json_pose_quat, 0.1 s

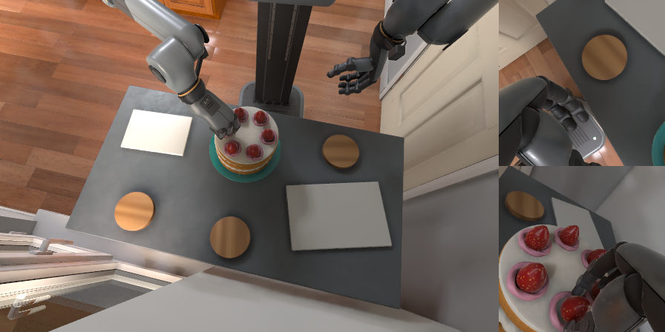R 533 -141 1006, 0 0 -100, 50 87 0, 16, tips 16 22 124, 25 65 124, 6 45 65, -13 42 58. L 396 147 1068, 1 -74 -67, 1 -67 74, 51, tips 17 -13 123, 27 -80 124, 6 -81 124, -16 -80 121. Base. Camera 841 -39 1614, -32 -4 -95, -11 99 0
{"right": {"position": [0.533, -0.141, 1.006], "rotation": [0.001, -0.259, -0.966, -0.002], "gripper": 0.016, "thumb": [0.016, 0.022, 0.124], "index": [0.025, 0.065, 0.124], "middle": [0.006, 0.045, 0.065], "ring": [-0.013, 0.042, 0.058]}, "left": {"position": [0.396, 0.147, 1.068], "rotation": [0.407, 0.913, 0.007, 0.002], "gripper": 0.051, "thumb": [0.017, -0.013, 0.123], "index": [0.027, -0.080, 0.124], "middle": [0.006, -0.081, 0.124], "ring": [-0.016, -0.080, 0.121]}, "base": [0.000, 0.000, 0.000]}

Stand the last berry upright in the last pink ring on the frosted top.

{"right": {"position": [0.533, -0.142, 1.003], "rotation": [0.003, -0.259, -0.966, -0.001], "gripper": 0.017, "thumb": [0.016, 0.021, 0.124], "index": [0.025, 0.066, 0.124], "middle": [0.006, 0.044, 0.065]}, "left": {"index": [0.027, -0.081, 0.124], "ring": [-0.015, -0.080, 0.121]}}
